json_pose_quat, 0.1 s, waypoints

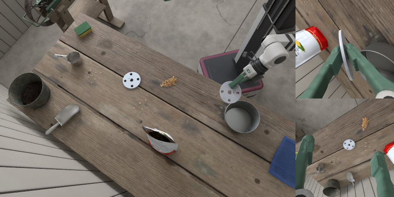R 526 40 1297, 0 0 -100, 0 100 0, 100. L 294 358 970, 65 14 -74, -72 -17 -67, 4. Camera 649 674 1907, 3 -34 -94, -97 20 -11
{"right": {"position": [0.526, 0.040, 1.297], "rotation": [0.000, 0.000, -1.000, -0.001], "gripper": 0.100}, "left": {"position": [0.294, 0.358, 0.970], "rotation": [0.277, -0.732, 0.580, -0.228], "gripper": 0.004}}

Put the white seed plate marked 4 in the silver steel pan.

{"right": {"position": [0.525, 0.041, 1.297]}, "left": {"position": [0.274, 0.438, 0.978], "rotation": [0.300, -0.826, 0.448, -0.165], "gripper": 0.000}}
